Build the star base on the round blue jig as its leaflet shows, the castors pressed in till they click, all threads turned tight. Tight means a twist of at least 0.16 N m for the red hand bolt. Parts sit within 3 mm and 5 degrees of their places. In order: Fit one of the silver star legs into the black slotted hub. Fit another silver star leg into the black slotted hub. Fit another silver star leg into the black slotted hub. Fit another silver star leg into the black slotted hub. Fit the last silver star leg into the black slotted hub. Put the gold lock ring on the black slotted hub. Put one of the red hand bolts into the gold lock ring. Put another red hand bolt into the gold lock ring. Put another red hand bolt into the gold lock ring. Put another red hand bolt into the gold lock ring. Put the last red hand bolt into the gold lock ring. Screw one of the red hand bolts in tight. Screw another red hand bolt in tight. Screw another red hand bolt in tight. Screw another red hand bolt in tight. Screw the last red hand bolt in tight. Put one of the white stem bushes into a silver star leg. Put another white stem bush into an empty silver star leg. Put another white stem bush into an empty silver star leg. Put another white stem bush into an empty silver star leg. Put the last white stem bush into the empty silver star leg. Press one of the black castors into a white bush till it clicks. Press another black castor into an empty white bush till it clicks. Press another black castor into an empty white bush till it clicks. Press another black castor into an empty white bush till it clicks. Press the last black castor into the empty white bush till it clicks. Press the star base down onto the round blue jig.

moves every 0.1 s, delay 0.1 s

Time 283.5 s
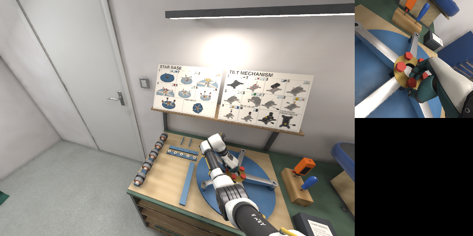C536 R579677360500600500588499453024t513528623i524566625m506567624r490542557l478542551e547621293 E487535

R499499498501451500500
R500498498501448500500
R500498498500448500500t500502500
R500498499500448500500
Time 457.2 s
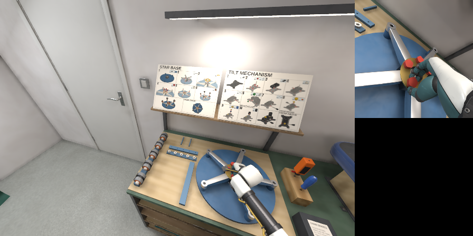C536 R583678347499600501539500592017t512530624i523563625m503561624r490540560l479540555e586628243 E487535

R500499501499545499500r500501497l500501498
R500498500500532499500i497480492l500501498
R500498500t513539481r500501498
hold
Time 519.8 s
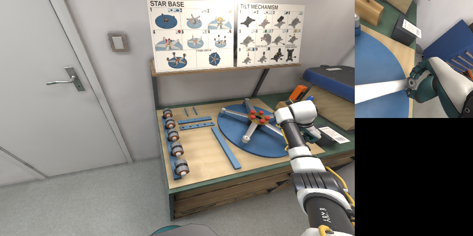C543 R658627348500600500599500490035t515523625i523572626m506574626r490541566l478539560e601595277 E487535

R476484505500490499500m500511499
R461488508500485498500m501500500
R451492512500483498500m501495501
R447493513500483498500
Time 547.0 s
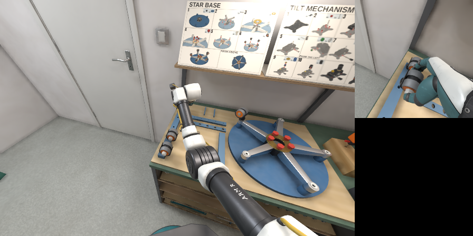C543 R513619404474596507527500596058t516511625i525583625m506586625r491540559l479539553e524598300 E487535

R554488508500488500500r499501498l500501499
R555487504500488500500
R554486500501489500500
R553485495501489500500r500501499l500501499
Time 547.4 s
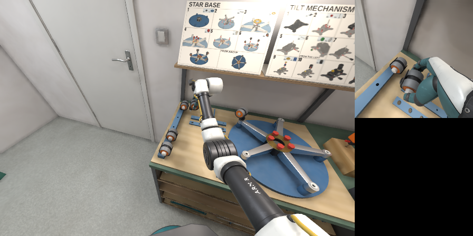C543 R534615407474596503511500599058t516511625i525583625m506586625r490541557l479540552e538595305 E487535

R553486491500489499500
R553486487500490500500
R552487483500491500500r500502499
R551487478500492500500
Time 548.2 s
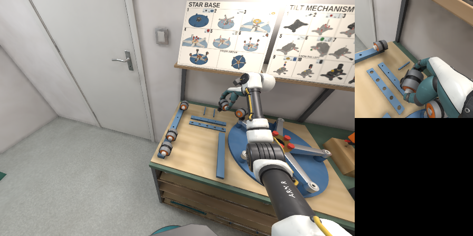C543 R575605393474597497486500599058t516511625i525583625m506586625r490543556l478541551e573592301 E487535

R540489464500495500500
R537492464500496500500
R529497470500497500500
R519502478
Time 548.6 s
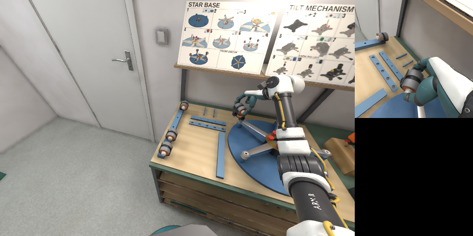C543 R591602379475597495480499598058t516511625i525583625m506586625r490543556l478541551e593591289 E487535

R508502488
hold
hold
R499498499
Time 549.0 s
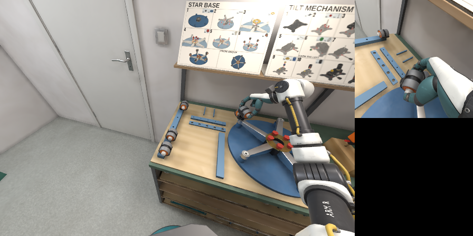C543 R595604375474597495479499598058t516511625i525583625m506586625r490543556l478541551e601589282 E487535

hold
hold
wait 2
R499497498
hold
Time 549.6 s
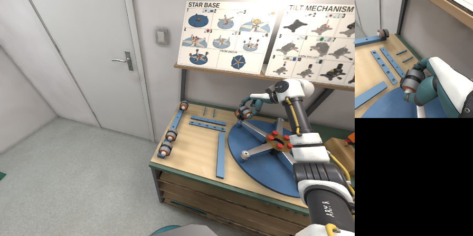C543 R595604375474597495479500598058t516511625i525583625m506586625r490543556l478541551e601589282 E487535

hold
hold
B500499497
B502496487
B504493472
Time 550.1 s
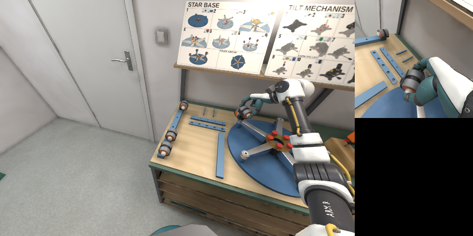C543 R595603375474597495479500598058t516511625i525583625m506586625r490543556l478541551e601589282 E487535

B507489457
R501499499 B509486444
B510482434
B510481428
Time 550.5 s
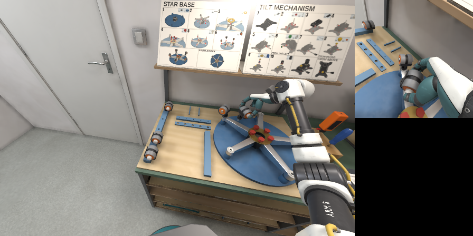C543 R595604375474597495479500598058t516511625i525583625m506586625r490543556l478541551e599589283 E487535

B511480423
B511481424
B510481427
B509483435
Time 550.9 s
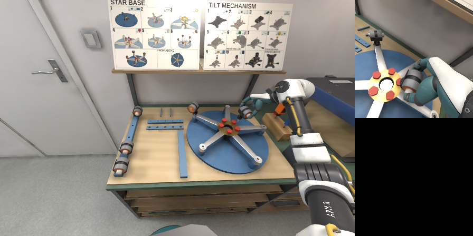C543 R595604375474597495479500598058t516511625i525583625m506586625r490543556l478541551e598589283 E487535

B508485443
B507489455
B505493471
B502497486
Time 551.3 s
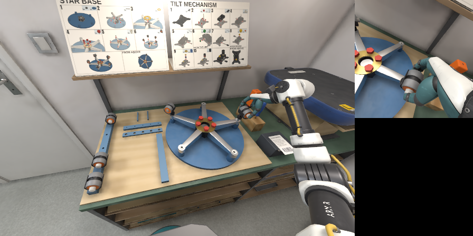C543 R594604375474596495479499598058t516511625i525583625m506586625r490543556l478541551e599589282 E487535

hold
hold
Rt507560472i495468493l500501500
hold
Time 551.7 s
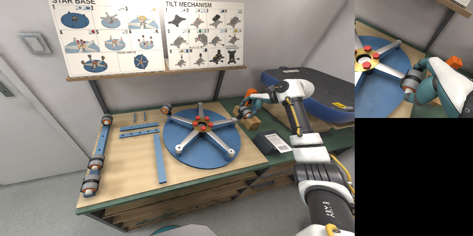C543 R595603375474597495479499598058t516511625i525583625m506586625r490543556l478541551e601589281 E487535

hold
hold
hold
R501500505
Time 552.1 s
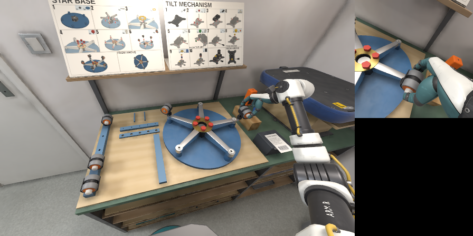C543 R595604375474597495479500598058t518511625i523583625m505586625r490543556l478542551e601589281 E487535

R503503513
R505508523t504560472
R506512528500499499500
R504513523
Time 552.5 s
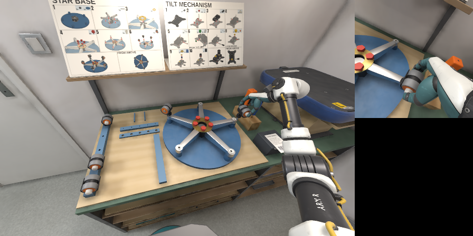C543 R597607382474596495479500598058t518511625i523583625m505586625r490543556l478542551e595589288 E487535

R502511514
R501506504
Rt503560472
R500498498
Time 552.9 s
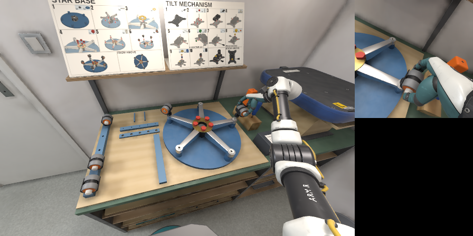C543 R598611387475597494478500598058t517511625i523583625m505586625r490543556l478542551e588586295 E487535

hold
hold
R497497500500497499500
R496496502500494499500
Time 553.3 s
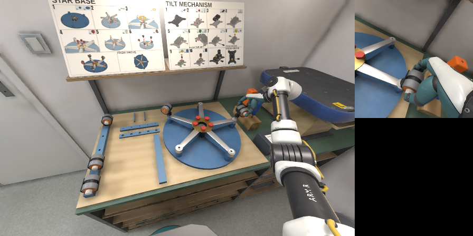C543 R598611388475597495478500598058t515511625i523583625m505586625r490543556l478542551e587586296 E487535

R496495503500493499500
R496495502500494498500
R497497500
R498500498501498499500
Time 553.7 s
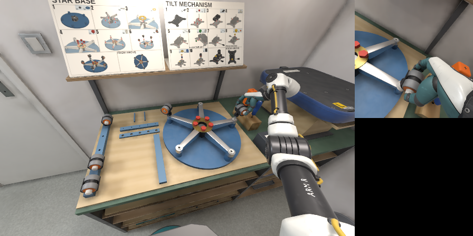C543 R597611389478597492470501595058t515511625i523583625m505586625r490543556l478542551e584581300 E487535

R499501497
R499502498
R499503498
R499504498
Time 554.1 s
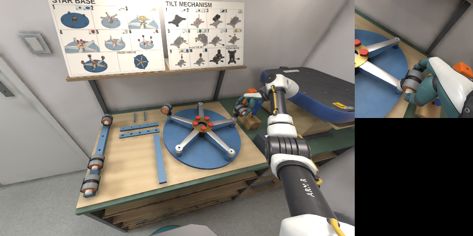C543 R597612389478597493469500595058t515511625i523583625m505586625r490543556l478542551e584582300 E487535

R499502498
hold
hold
hold
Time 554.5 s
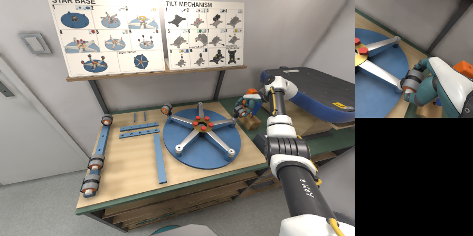C543 R597614389478597492469500595058t515511625i523583625m505586625r490543556l478542551e584582299 E487535

hold
hold
R498497498
hold
hold
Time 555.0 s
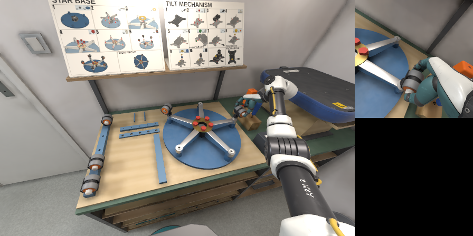C543 R597614389478597493469500595058t515511625i523583625m505586625r490543556l478542551e584582299 E487535

hold
R499500497500501500500
R499503497500502500500
R499504496500502500500
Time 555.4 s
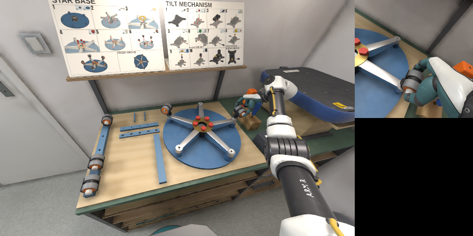C543 R597614389478597493469500595058t515511625i523583625m505586625r490543556l478542551e584583299 E487535

R499503496
R500501496
R500501496
R499503497500501500500
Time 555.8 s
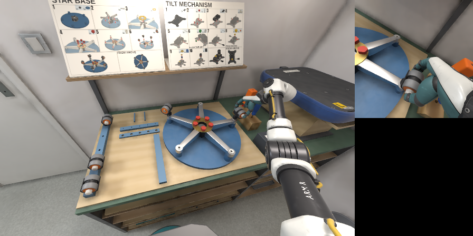C543 R597616388478597493471500596058t515511625i523583625m505586625r490543556l478542551e585585298 E487535

R498505498500502499500
R497506498
R497509498500501498500
R497512498499500498500
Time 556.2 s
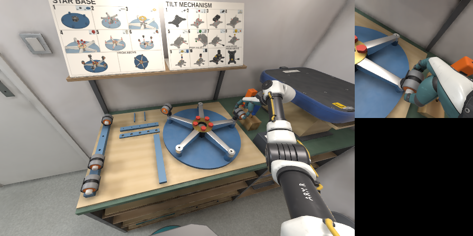C542 R597617389479597494472500596058t514511625i523583625m505586625r490543556l478542551e585587297 E487535

R497514498
R497516498498500499500t508561472i498469493m500466489
R497518498498500499500
hold
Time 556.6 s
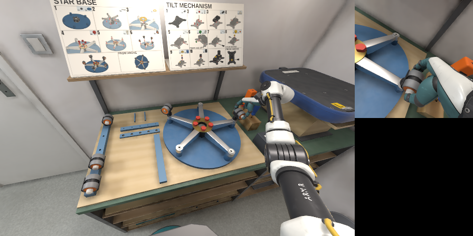C542 R597618390481598495473500596058t514511624i523583625m505586625r490543556l478542551e585587298 E487535

hold
R497512498498500501500
R498507498498500502500
R499503498498500502500
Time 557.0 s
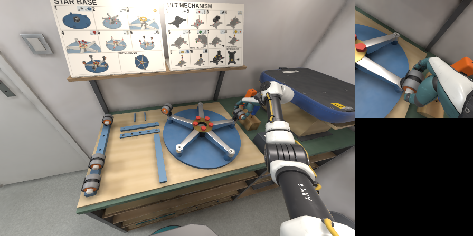C542 R597618389480598495472500596058t515511624i523583625m504586625r490543556l478542551e585587298 E487535

R499499498499500502500t504550484i498476496m501474494
R499499498t501518498i499492500m501491499
Rt500499500i500501500m500501500
Rt500497499i500503500m500503500
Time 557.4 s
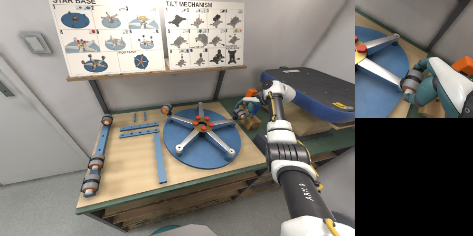C543 R597617388478597494472500596060t516510624i524583625m504586625r490543556l478542551e585587297 E487535

Rt500496499i500505500m499505500
Rt500484499i499516500m500516500r500498504l501498503
Rt500488500i499517499m501512500r500499503l500499503
Rt500495500i500506499m502503500r500498506l500499504
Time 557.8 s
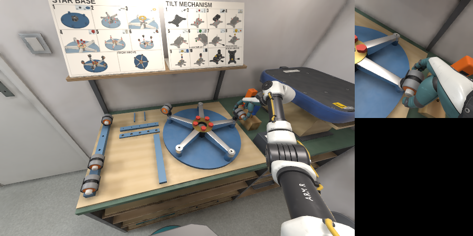C543 R597618388478597493472500596083t515498624i523596626m504598625r490542558l478541553e585587297 E487535

Rt500503501i501495500m502494500r500499504l500499502
Rm501494500r500500504l501498504
Rt500503500i500496500r500500502l501499504
Rt500502500r500500502l501499503
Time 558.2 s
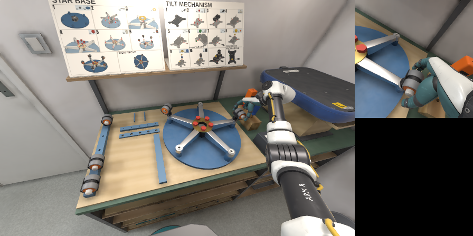C543 R597618388478597493472500596081t515499624i524594625m506594625r490541563l478539557e585587297 E487535

R499496498m500499500r500500502l500500502
R499489498r500500502
R499479498r500499501
R498468498r500499501
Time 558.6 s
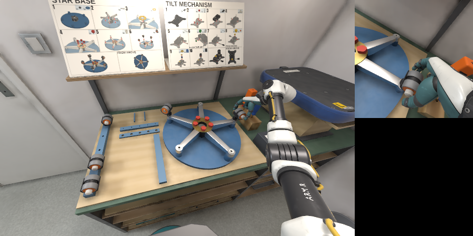C543 R597616388478597493472500596078t515500624i524593625m506593625r490541566l478539560e585587297 E487535

R496464497500502500500
R489474491500506500500
R480489485500510501500
R475499481499512501500
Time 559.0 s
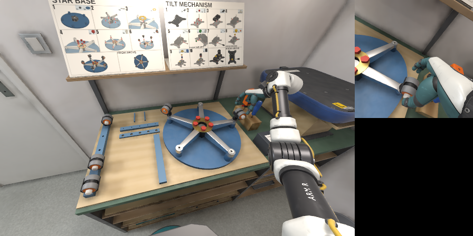C543 R594605386478597495478500597078t515500624i524593625m506593625r490540566l478539560e587585297 E487535

R475500482500511501500
R479499485500509501500
R487499491500505501500
hold
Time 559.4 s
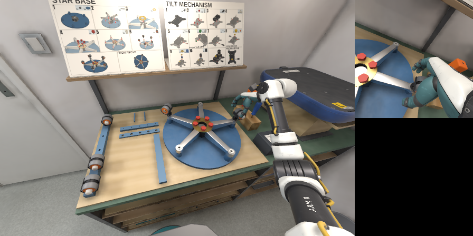C543 R585605381476597498492500600078t515500624i524593625m506593625r490540566l478539560e591595287 E487535

hold
hold
R499498498
hold
hold
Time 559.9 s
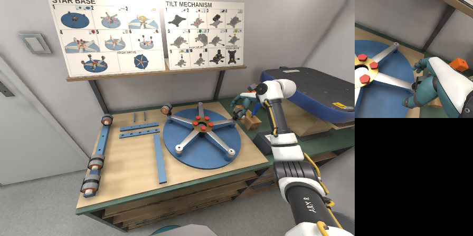C543 R585605380476597498492500600078t515500624i524593625m506593625r490540566l478539560e591596286 E487535

B500503501
B501512505
B502526511
B503540517
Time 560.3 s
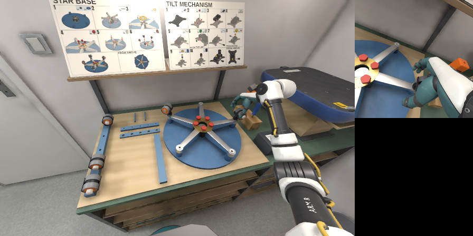C543 R584606380475597498492500600078t515500624i524593625m506593625r490540566l478539560e590596286 E487535

B504551522
B505559525
B505564527
B505566528
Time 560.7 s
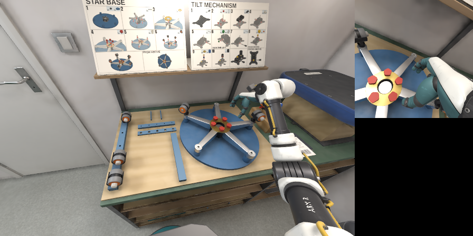C543 R583605380476597498492500600078t515500624i524593625m506593625r490540566l478539560e591596286 E487535

B505564528
B504559526
B503551522
B503541517
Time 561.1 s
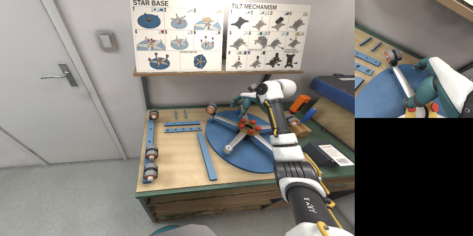C543 R585605380476597498492500600078t515500624i524593625m506593625r490540566l478539560e593596286 E487535

B503528512
B501514506
B501508504
B504513506
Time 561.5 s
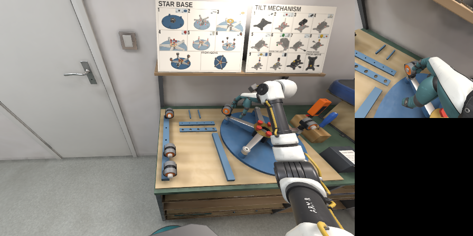C543 R586605380476597498492500600078t515500624i524593625m506593625r490540566l478539560e594596286 E487535

B508526512
B511540518
B513552523
B515560526
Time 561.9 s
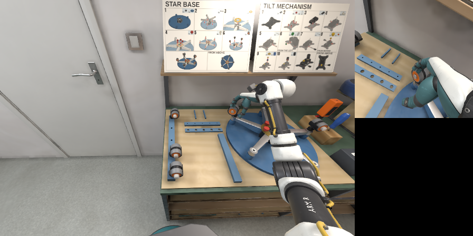C543 R583606380475597498492500600078t515500624i524593625m506593625r490540566l478539560e588596287 E487535

B516563528
B517563529
B516561528
B515556526
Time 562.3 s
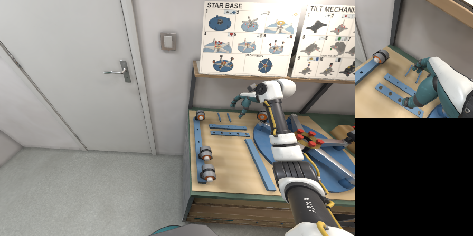C543 R585605380476597498492500600078t515500624i524593625m506593625r490540566l478539560e592596286 E487535

B512547522
B510537517
B506525511
hold
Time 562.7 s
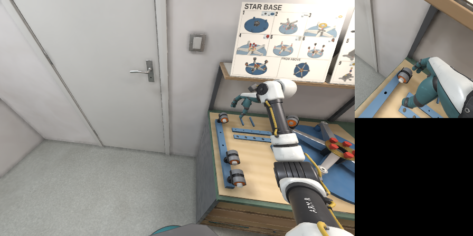C543 R586605380476597498492500600078t515500624i524593625m506593625r490540566l478539560e594596286 E487535

hold
hold
hold
hold
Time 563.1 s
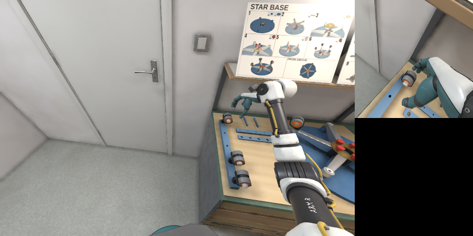C543 R585606380476597498492500600078t515500624i524593625m506593625r490540566l478539560e592596286 E487535

R494496499500500500500
hold
hold
hold
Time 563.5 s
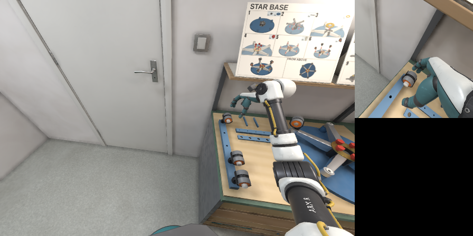C543 R584605380475597498492500600078t515500624i524593625m506593625r490540566l478539560e592596286 E487535

R499498499 E494500
E473501
E440503
E405504
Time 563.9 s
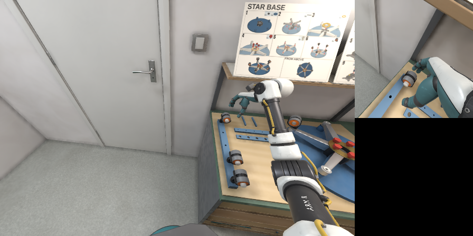C543 R580605382475597497490500599078t515500624i524593625m506593625r490540566l478539560e590596289 E486535

E378505
E364506
E364506
E381505
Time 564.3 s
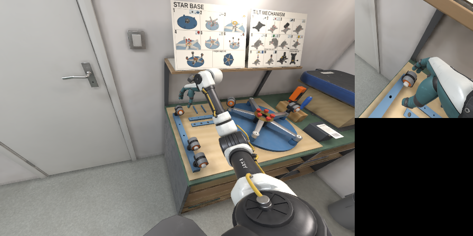C542 R506605402479597487449500586078t515500624i524593625m506593625r490540566l478539560e554596321 E461536

E412504
hold
hold
hold
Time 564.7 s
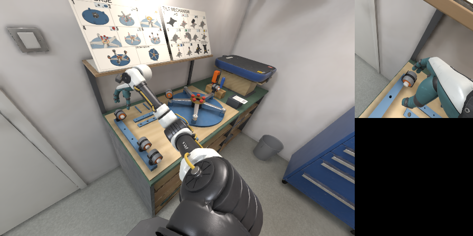C541 R433606389486597479418500557078t515500624i524593625m506593625r490540566l478539560e510597335 E436537

hold
hold
hold
hold
R495505503500503500500
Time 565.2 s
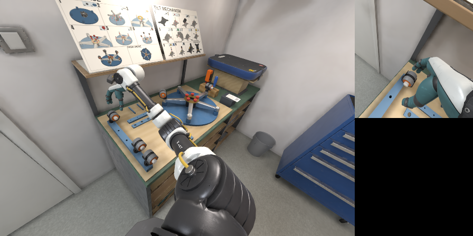C541 R428606387487597479416500555078t515500624i524593625m506593625r490540566l478539560e507597336 E435538

R489514508500507500500
R480525514500511501500
R475530518500513501500
R478529515500512501500
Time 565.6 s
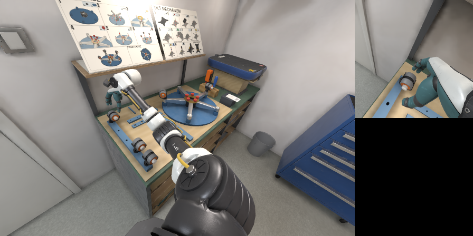C541 R423613392484597480423500563078t515500624i524593625m506593625r490540566l478539560e501599333 E435538

R485521510500509500500
R494511505
hold
hold
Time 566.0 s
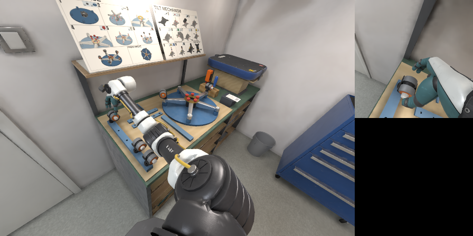C541 R417622396482597481429501571078t515500624i524593625m506593625r490540566l478539560e493600329 E435538

hold
R500498498
hold
R499498499
hold
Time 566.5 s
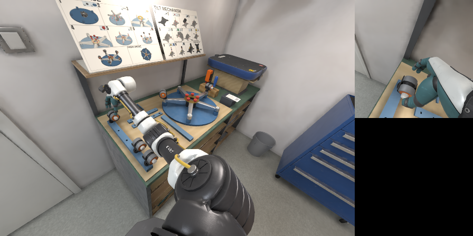C541 R417622396482597481429500571078t515500624i524593625m506593625r490540566l478539560e492600329 E435538

hold
hold
R502505497
R502512496501501501500
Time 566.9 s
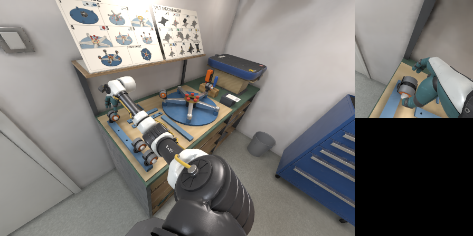C541 R417622396482597481429500571078t515500624i524593625m506593625r490540566l478539560e492599329 E435538

R502517497
R501516498
R501516498
R501514498
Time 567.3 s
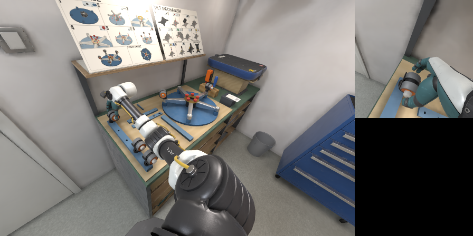C541 R417629396481597482430499571078t515500624i524593625m506593625r490540566l478539560e494603328 E435538

R501507499
hold
hold
Rt500505500i500494500m500495500
hold
